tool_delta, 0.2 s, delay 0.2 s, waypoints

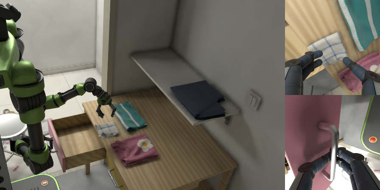R -441 1449 1392, 51 77 39, -61 64 -47, 0, tips 0 -4 143, 12 2 145, -12 2 146. L -98 1246 1504, 19 98 -6, 97 -19 -13, 46, tips 0 32 145, 12 -31 147, -12 -31 147. Base. Camera 2104, 6 58 81, 99 -10 0

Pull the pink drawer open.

R500501498501500500500t500510495i500494497m500493497 L499500500499500501499t500500500i500501500m500501500 B497500500
